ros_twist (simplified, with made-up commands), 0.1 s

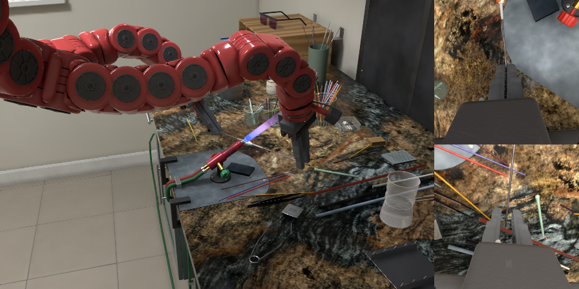R 623 -500 69, 27 -5 -96, 95 -17 27, 13. L 671 -239 65, 22 -48 -85, -93 17 -34, 1. Camera -215 -796 597, 74 47 -48, 52 -85 -3

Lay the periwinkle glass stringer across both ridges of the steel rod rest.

right_twist: {linear: {x: -0.071, y: 0.037, z: 0.039}, angular: {x: 0.14, y: -0.03, z: -0.74}}
right_gripper: {position: 0.013}
left_twist: {linear: {x: 0.011, y: 0.024, z: 0.016}, angular: {x: 0.00, y: 0.17, z: 0.41}}
left_gripper: {position: 0.000}
